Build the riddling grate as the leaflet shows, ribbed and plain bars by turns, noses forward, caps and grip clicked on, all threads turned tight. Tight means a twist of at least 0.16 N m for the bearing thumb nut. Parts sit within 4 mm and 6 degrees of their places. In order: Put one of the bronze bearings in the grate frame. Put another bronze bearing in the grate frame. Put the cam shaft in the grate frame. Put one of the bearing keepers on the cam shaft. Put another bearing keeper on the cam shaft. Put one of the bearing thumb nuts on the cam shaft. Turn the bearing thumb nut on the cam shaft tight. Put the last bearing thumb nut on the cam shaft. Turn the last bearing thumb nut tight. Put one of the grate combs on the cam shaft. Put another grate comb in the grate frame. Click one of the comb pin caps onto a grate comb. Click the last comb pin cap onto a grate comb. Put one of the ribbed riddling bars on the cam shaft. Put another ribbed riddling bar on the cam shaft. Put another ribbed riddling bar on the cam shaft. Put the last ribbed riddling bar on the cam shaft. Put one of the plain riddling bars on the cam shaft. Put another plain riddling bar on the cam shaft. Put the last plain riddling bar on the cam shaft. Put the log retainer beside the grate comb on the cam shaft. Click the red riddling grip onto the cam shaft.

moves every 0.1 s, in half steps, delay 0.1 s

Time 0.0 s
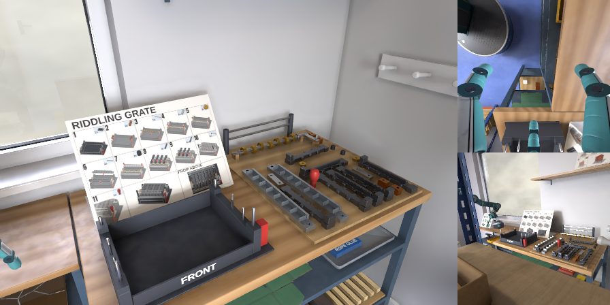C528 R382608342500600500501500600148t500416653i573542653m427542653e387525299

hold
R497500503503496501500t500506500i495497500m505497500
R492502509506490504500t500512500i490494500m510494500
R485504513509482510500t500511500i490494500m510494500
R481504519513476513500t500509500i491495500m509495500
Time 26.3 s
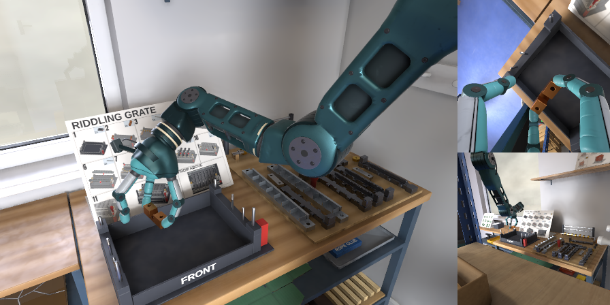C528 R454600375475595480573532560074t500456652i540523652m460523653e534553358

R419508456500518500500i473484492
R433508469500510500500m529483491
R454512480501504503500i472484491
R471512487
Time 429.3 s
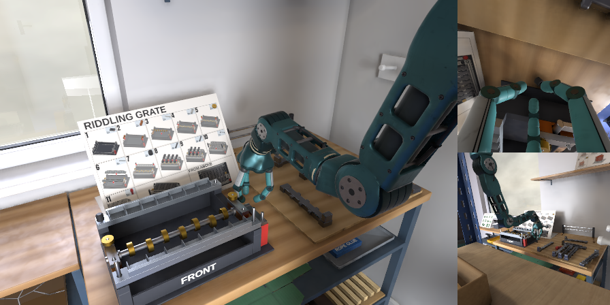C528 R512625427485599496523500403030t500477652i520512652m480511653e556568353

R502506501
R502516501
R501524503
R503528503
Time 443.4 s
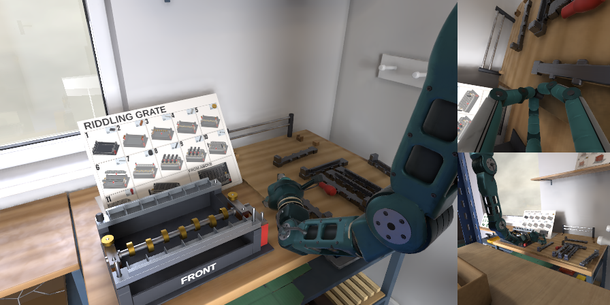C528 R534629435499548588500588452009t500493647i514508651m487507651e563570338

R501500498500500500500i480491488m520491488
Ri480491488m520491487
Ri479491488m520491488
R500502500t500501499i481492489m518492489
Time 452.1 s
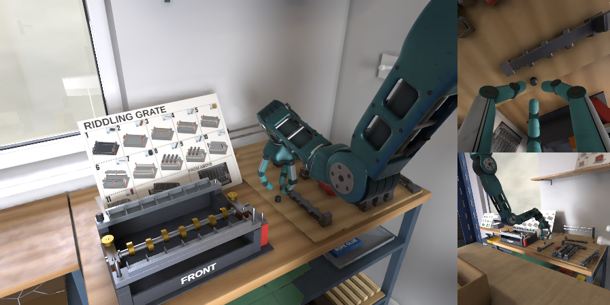C528 R534622435500600500450500413031t500476652i521512652m479512652e554566359

hold
hold
R500510500
R500520500
R499528502
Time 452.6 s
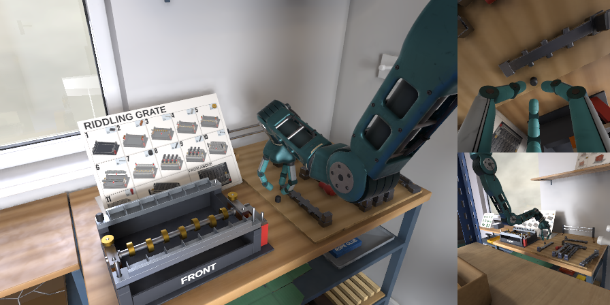C528 R534623435500600500450500413031t500476652i521512652m479512652e554566360

R497532501
R497532501
R500528500
R500520500
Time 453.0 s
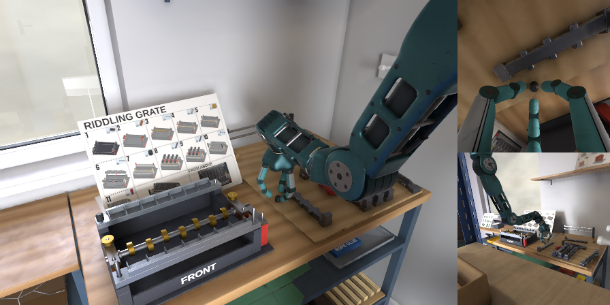C528 R534629435500600500450500413031t500476652i521512652m479512652e554565360

R500514500
R501508498
hold
hold
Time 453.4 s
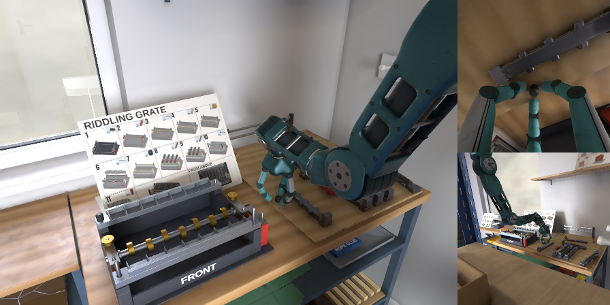C528 R534632435500600500450500413031t500476652i521512652m479512652e554565361

R500500500t500502500i499499500m502499500
Rt500508500i494496500m506496500
Rt500511500i491495500m510494500
Rt500511500i490494500m510494500
Rt500502499i497498499m503498499
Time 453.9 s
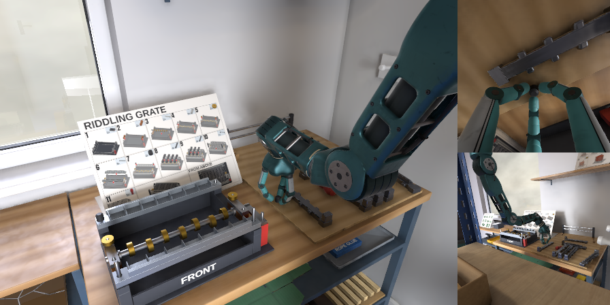C528 R534632435500600500450500413016t500484652i515509652m486508653e554565360

Rt500507496i490494494m510494494
Rt500514491i481489487m519489487
Rt500518490i478487485m522487485
hold
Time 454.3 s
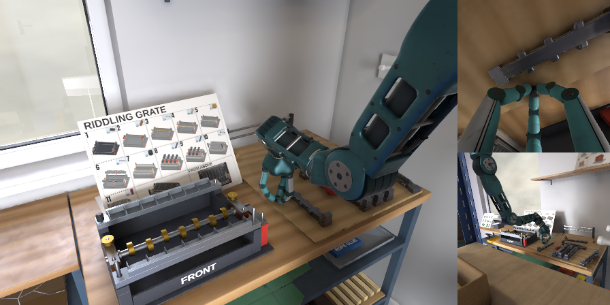C528 R534632435500600500450500413012t500487651i513507651m488507652e554565360

hold
R500488500
R500472500
R497454501500504500500
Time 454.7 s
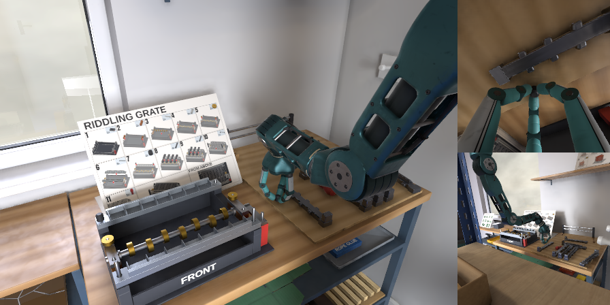C528 R534630435500600500450500413011t500487651i513507651m488507651e554565360

R494438499498510499500
R481420498500522500500
R467410497500534500500
R441418496500540500500
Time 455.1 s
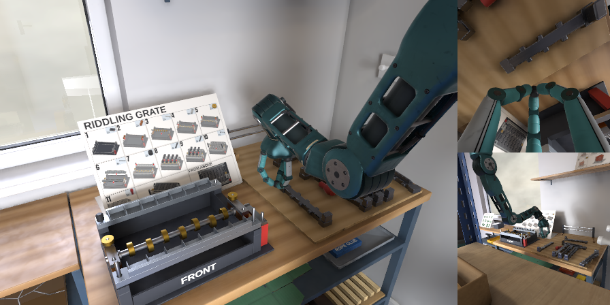C528 R531617434500600501441500419011t500487651i513507651m488507651e553565361

R416434492498544499500
R397460491498544499500
R391480490498544499500
R389494489498542499500
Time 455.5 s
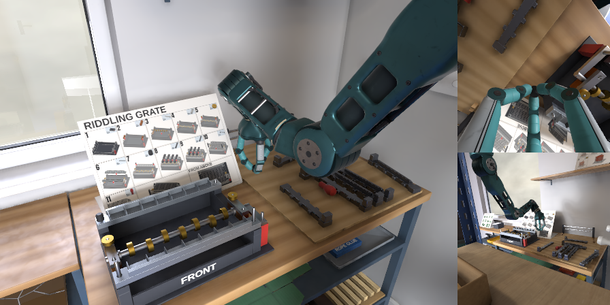C528 R514605433500600501419500441011t500487651i513507651m488507651e541559369

R395500490500540500500
R413504491499530502500
R433506493499520502500
R459512495
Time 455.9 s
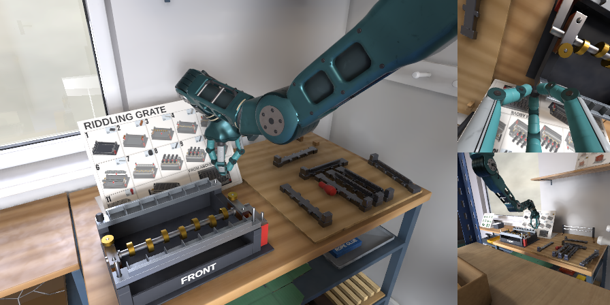C528 R494605431500600500407500463011t500487651i513507651m488507651e525546377

R477516497
R492512499
Rt500515492i478487485m521488485
hold
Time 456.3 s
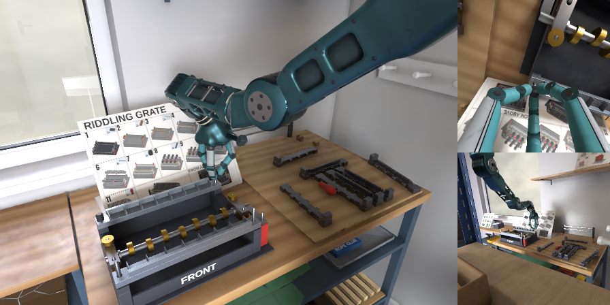C528 R489607430500600500406500465011t500487651i513507651m488507651e520541379

hold
hold
R500504500
R500510500
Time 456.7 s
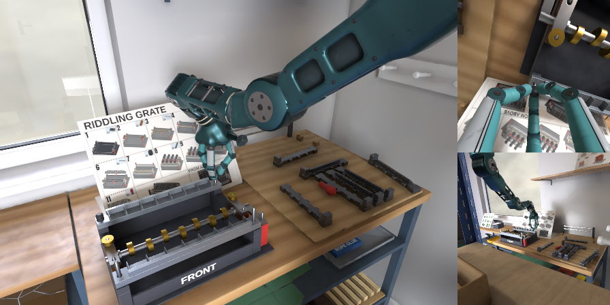C528 R489608430500600500406500465011t500487651i513507651m488507651e520541379

R500512500
R500512500
R500510500
R500510500
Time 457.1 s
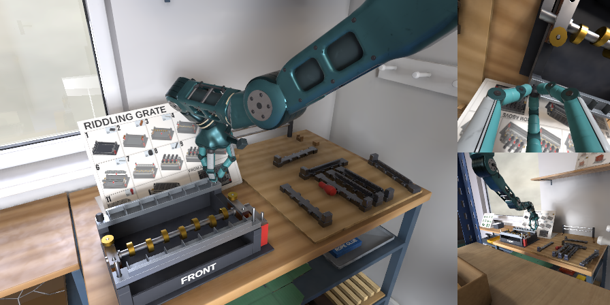C528 R489610430500600500406500465011t500487651i513507651m488507651e520540379

R500512500
R500514500
R499512502
R499512502
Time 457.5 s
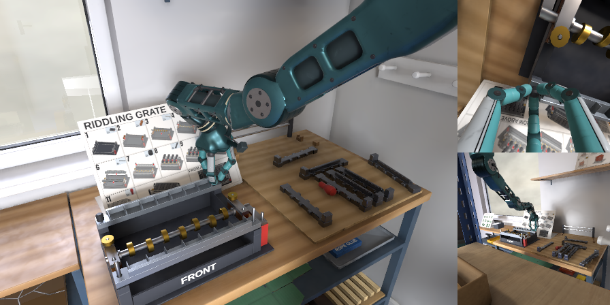C528 R489612430500600500406500465011t500487651i513507651m488507651e519540380

R499516502
R499522502
R497526501
R497526501
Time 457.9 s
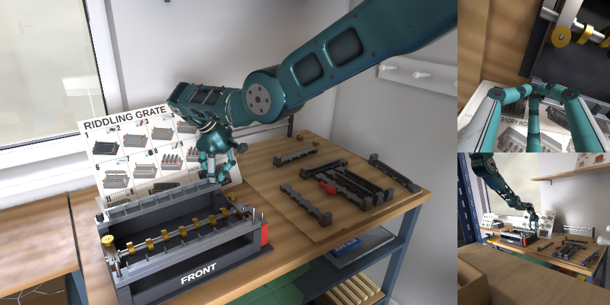C528 R489613430499600500406499465010t500488651i512507650m488507651e519538380

R497530501
R497504503
Rt500515491i479488487m521488487
hold
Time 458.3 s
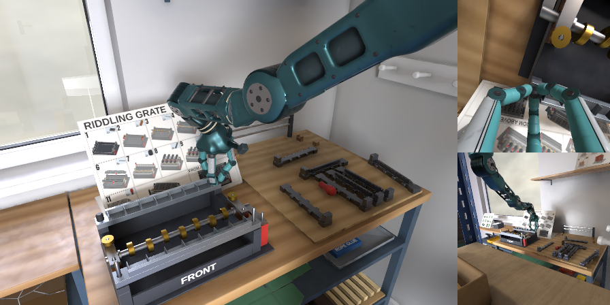C528 R489613430499600500406499465011t500488651i513507651m488507651e518538381

hold
hold
hold
R499502502
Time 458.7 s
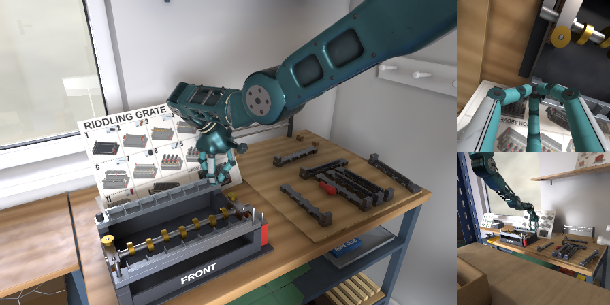C528 R489613430500600500406500465011t500488650i513507651m488507651e519539380

R499502502500500500500
hold
hold
Rt500510495i485492492m515492492
